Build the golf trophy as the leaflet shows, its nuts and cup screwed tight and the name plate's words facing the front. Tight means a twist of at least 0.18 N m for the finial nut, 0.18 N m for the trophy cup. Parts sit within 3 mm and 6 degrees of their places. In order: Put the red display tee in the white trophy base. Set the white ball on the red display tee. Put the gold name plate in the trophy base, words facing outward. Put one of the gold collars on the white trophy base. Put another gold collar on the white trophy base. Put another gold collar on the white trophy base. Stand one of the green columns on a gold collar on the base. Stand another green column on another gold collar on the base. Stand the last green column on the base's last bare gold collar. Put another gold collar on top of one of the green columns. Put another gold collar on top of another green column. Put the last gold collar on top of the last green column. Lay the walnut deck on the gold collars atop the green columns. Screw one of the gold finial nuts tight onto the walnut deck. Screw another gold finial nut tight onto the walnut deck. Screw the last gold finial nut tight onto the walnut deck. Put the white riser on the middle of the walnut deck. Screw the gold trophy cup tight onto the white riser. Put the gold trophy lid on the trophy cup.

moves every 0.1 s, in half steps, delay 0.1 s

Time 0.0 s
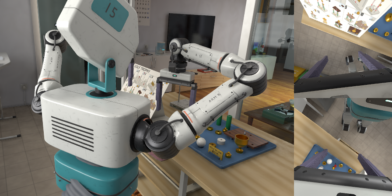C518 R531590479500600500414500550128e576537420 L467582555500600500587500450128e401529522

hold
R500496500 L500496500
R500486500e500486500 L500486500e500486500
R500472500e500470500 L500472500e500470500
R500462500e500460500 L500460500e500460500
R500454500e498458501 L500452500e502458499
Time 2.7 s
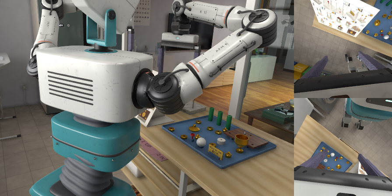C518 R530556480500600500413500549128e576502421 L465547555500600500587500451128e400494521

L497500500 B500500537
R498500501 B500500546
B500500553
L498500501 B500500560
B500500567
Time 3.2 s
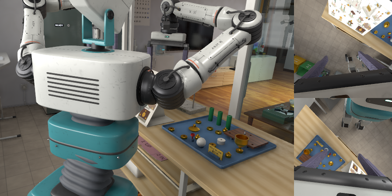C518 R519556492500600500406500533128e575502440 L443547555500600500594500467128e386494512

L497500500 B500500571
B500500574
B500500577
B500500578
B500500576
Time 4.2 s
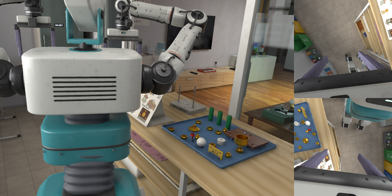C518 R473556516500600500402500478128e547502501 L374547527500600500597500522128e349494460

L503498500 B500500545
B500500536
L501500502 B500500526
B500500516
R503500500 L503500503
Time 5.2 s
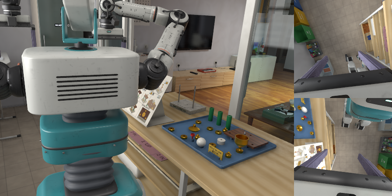C518 R457556523500600500407500464128e531502520 L358547520500600500593500537128e343494447

B543500500
B549500500
B555500500
B560500500
B563500500
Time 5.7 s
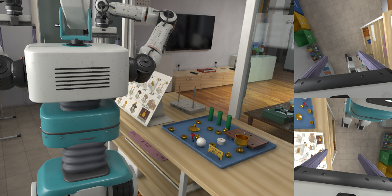C518 R447556548500600500407500464128e522502544 L348547545500600500593500537128e334494470

B565500500
B567500500
B568500499
B568500499
B567500500
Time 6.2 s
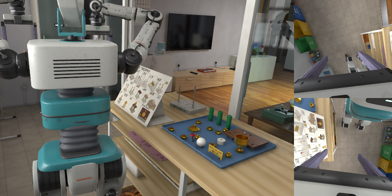C518 R434556583500600500407500464128e509502578 L335547581500600500593500536128e321494505

B564500500
B561500500
B557500500
B551500500
B545500500
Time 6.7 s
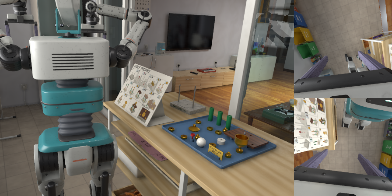C518 R421556615500600500407500464128e496502611 L322547613500600500593500536128e308494538

B538500500
B531500500
B524500500
B516500500
B507500499
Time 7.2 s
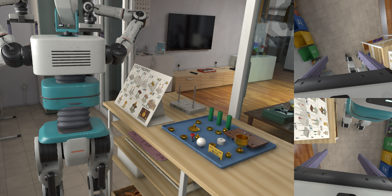C518 R414556632500600500407500464128e489502630 L315547630500600500593500536128e301494557

B501500494
B499500480
B500500464
R503500503 L503500503 B501500450
R504500502 L503500503 B501500440
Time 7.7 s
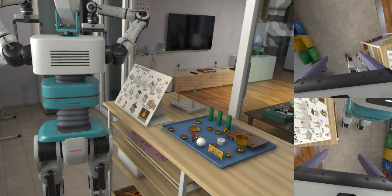C518 R422556632500600500404500471128e493502627 L323547638500600500596500529128e301494565

B500500436
B500500438
B500500445
B500500457
B500500472
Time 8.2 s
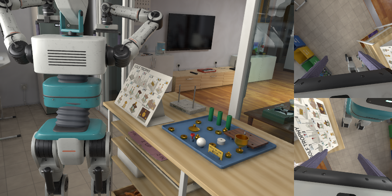C518 R442556628500600500400500492128e512502605 L346547654500600500600500508128e310494590

R497500500 B500500488
L496500498
hold
hold
R500500500
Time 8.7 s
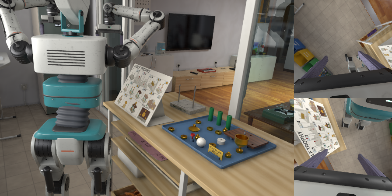C518 R445556626500600500400500497128e515502600 L351547657500600500600500503128e313494594

hold
hold
R512500505
R529500515500500500492
R552498527
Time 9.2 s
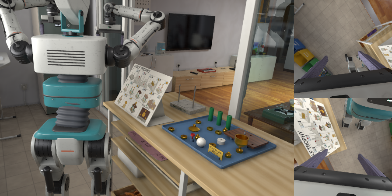C518 R447556627500600500400500497128e515502600 L351547657500600500600500503128e313494594

R571496537500500500477
R582498540e540526479
R588500541502500499460e537526476
R588500538502500499480e534528478
R588502538500500500479e531528481
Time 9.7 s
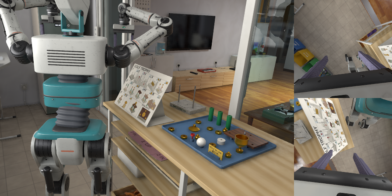C518 R469555637500600500400500497085e525510595 L351547657500600500600500503128e313494594

R590506534e530526480
R593510528500502497483e529526478
R592514521500510497500e527528477
R591520517502520499490e526528475
R590526510502534499500e528530468
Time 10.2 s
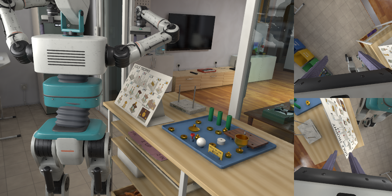C518 R494558644499600499400499503039e534518589 L351547657500600500600500503128e312494594

R589528500502546499500e528532465
R589534490500556497500e528534462
R586538484499562498500
R582542479500566500500
R580542473502570499497
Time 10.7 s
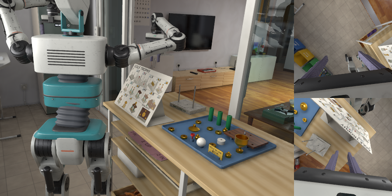C518 R519567642499600500414500551038e542527578 L351547657500600500600500503128e313494594

R576542466500572497500
R570544461499572498500
R565544460500572500500
R563540457500572500500
R560538453500572500500
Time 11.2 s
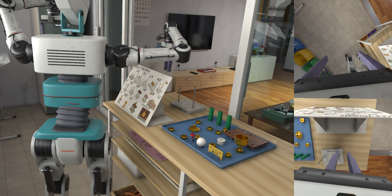C518 R539580632500600500467500594035e547540565 L351547657500600500600500503128e312494594

R557538453500572500500
R556538449499574498500e499546453
R554536446499574498500
R551534443500572500500
R549534437500572500500e493528446
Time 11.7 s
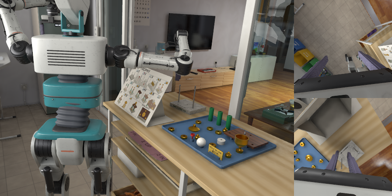C518 R554590617500600500537500593035e548553551 L351547657500600500600500503128e313494594

R547532436499572498500e491514437
R548530430499572498500e489494433
R547528426500572500500e484488424
R545526424500572500500e483474428
R543524421500568500500e478470429
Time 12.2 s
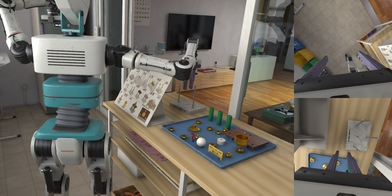C518 R567599598500600500588500547035e544556532 L351547657500600500600500503128e313494594

R542522417500564500500e475464431
R540520415500560500500e473470438
R539516414499556498500e473488447
R536516413500546500500
R534518413500532500500
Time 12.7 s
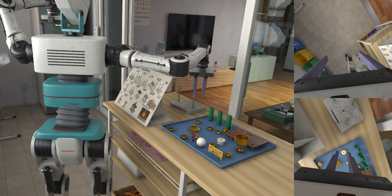C518 R579604574500600500599500489035e537549514 L351547657500600500600500503128e313494594

R532516412499516498500
R532514414e473508465
R528512426500500500500 Le500500500
R523510438
R516506457
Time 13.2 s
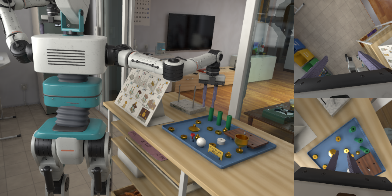C518 R587608551500600501598500478035e530550504 L351547657500600500600500503128e312494594

R508502475
R504502489
hold
hold
hold
hold
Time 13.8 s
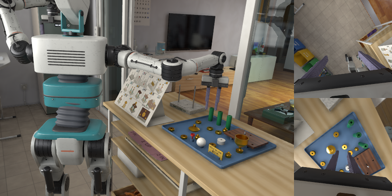C518 R589609546500600500598500479035e528550502 L351547657500600500600500503128e313494594

hold
Re502476499
Re497448497
Re496434498
Re498432504
Re498432510
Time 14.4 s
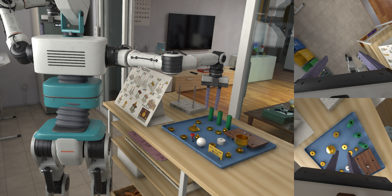C518 R589609546500600500598500479035e528541502 L351547657500600500600500503128e313494594

Re497432515
Re497432521
Re498436525
R500500500e499440530
Re499442535
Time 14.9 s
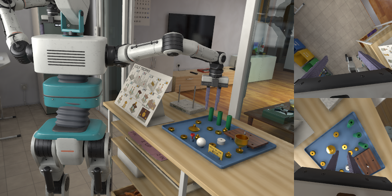C518 R589609546500600500598500478035e528522507 L351547657500600500600500503128e313494594

Re500446540
Re501452541
Re501456544
Re501460547
Re501464547
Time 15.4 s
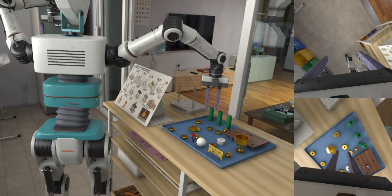C518 R589609546500600500598500478035e528507518 L351547657500600500600500503128e313494594

Re502468548
Re502472551
Re502478551
Re502482551
Re503484550
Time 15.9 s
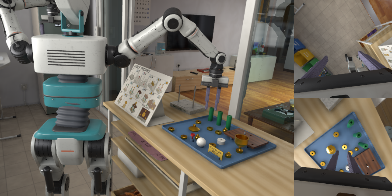C518 R589609546500600500598500479035e528499532 L351547657500600500600500503128e313494594

Re501488541
hold
hold
hold
R491502489
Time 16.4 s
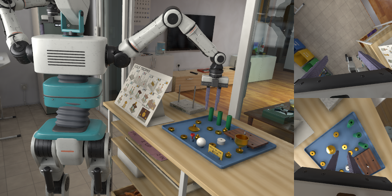C518 R589609546500600500598500479035e529497540 L351547657500600500600500503128e313494594

R481506474
R464514455498504501500
R449520438498508501500
R442524426500510500500
R438528422500510500500
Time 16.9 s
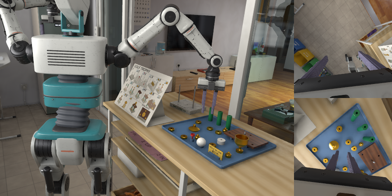C518 R581612537500600500597500476035e525494536 L351547657500600500600500503128e313494594

R436530423500510500500
R439532426498510501500
R451530437498508501500
R464528452
R478524469499502498500
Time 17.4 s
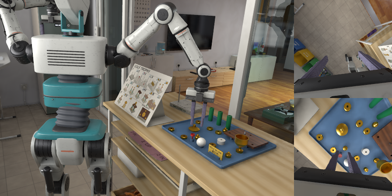C518 R564620517500600500594500467035e519493524 L351547657500600500600500503128e313494594

R487518485
R495510494498502501500
hold
hold
hold
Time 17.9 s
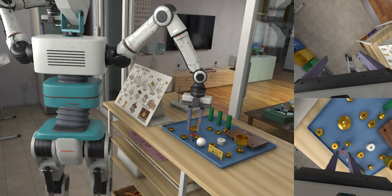C518 R561624512500600500594500465035e519495521 L351547657500600500600500503128e313494594

R500510500
R498522501
R498530501
R498534501
R500528500
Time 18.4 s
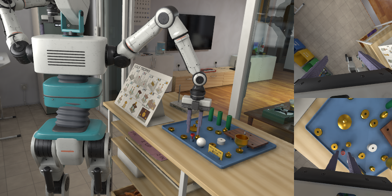C518 R561628512500600500594500465035e521498521 L351547657500600500600500503128e313494594

R500516500
R500506500
R500502500
hold
R500500500500500500465
hold
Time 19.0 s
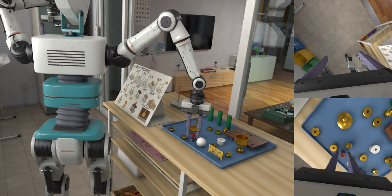C518 R561633512500600500594500465035e524500521 L351547657500600500600500503128e313494594

hold
hold
hold
hold
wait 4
R500492500
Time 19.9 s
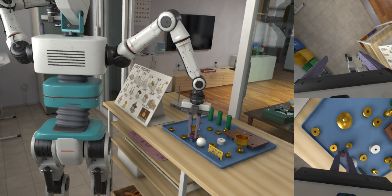C518 R561633512500600500594500465019e524500521 L351547657500600500600500503128e313494594

R500480500
R501462507
R506444519
R511444543501504502500
R517462575501510502500
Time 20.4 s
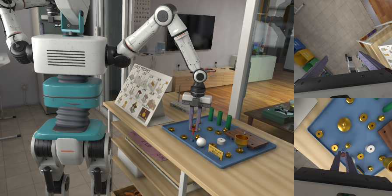C518 R562623515500600499594500465019e520495523 L351547657500600500600500503128e313494594

R520482597500514500500
R519494605502516499500e519490574
R512502606502516499500
R508504607503518500500
R505506607503520500500
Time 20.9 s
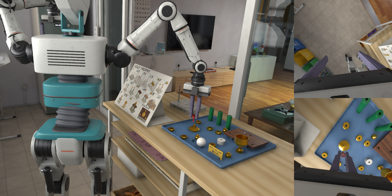C518 R566619543500600499588500452019e523490542 L351547657500600500600500503128e313494594

R503506605502520499500
R501504605502520499500
R499502606502522499500
R496502606501522502500
R493502606501522502500
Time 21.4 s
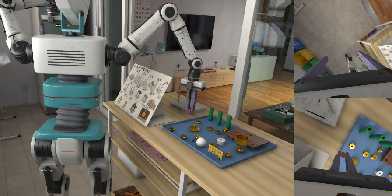C518 R567620572500600499576499435019e525491562 L351547657500600500600500503128e313494594

R496500606502520499500
R499500606502520499500
R502500607503520500500e489520570
R505502607503520500500e491526566
R512506603501518502500e504534544
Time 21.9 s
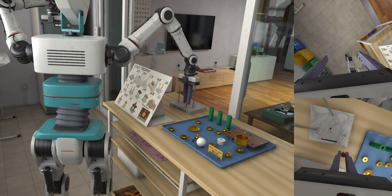C518 R567621602500600499561500421019e522495582 L351547657500600500600500503128e313494594

R519508599500516500500e516540528
R525510587502514499500
R527510572502510499500
R522510550503508500500
R516510528
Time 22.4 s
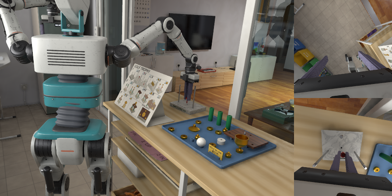C518 R573623626500600499551499414019e525507593 L351547657500600500600500503128e313494594

R510508515502500499500
hold
hold
hold
hold
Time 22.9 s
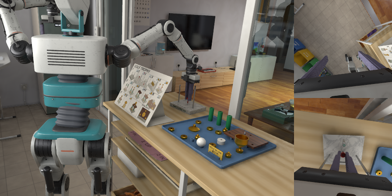C518 R574625629500600500550500413019e526511595 L351547657500600500600500503128e313494594

R499502498
R497504497
R499504498499500498500
hold
R500502500
hold
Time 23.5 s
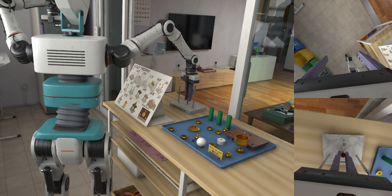C518 R574625628501600499550499413019e525511596 L351547657500600500600500503128e313494594

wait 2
R500502500
R502504499
R502506499
R500508500501500502500
R500508500
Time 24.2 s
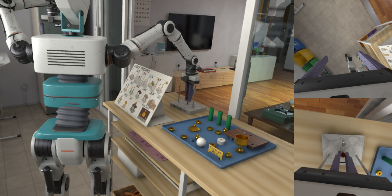C518 R574626628501600499550499413019e526511596 L351547657500600500600500503128e313494594

R500508500
R500508500
R500510500
R500510500
hold
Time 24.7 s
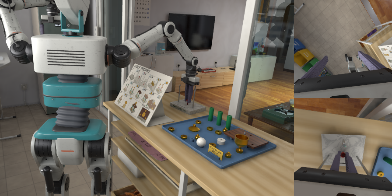C518 R574628628500600500550500413019e527513596 L351547657500600500600500503128e313494594

hold
R502512499
R502518499
R502524499
R502526499
R502528499
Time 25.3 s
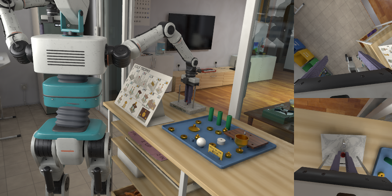C518 R574629628500600500550500413019e527514596 L351547657500600500600500503128e313494594

R502528499
R502528499
R502532499
R502534499
hold
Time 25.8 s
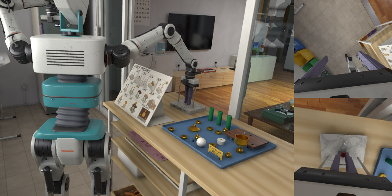C518 R574631628501600500550500414019e528515596 L351547657500600500600500503128e312494594

hold
R502524499
R502516499
R502506499
R502498499
